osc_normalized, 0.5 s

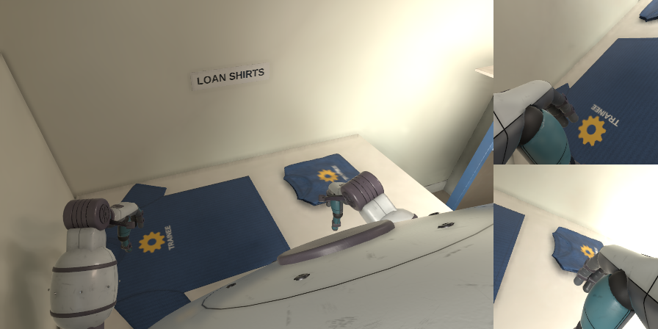R 705 -219 196, 2 0 -100, 100 -7 2, 82, tips 22 7 153, 30 111 155, 6 108 154. L 608 444 185, 0 0 -100, -100 0 0, 76, tips 22 -12 153, 30 -107 155, 6 -110 154. Base. Camera -3 52 959, 79 3 -62, 3 -100 -1

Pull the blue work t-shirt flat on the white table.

[-0.319, 0.234, -0.135, 0.004, 0.001, 0.073, -0.12, 0.000, 0.035, 0.000, -0.001, -0.050, 0.000, 0.001, -0.044, 0.000, 0.081, -0.149, -0.101, 0.000, 0.000, 0.000, -0.09, 0.000, 0.035, -0.001, 0.000, 0.002, -0.002, 0.000, 0.034, 0.000, 0.000, 0.000, 0.000]
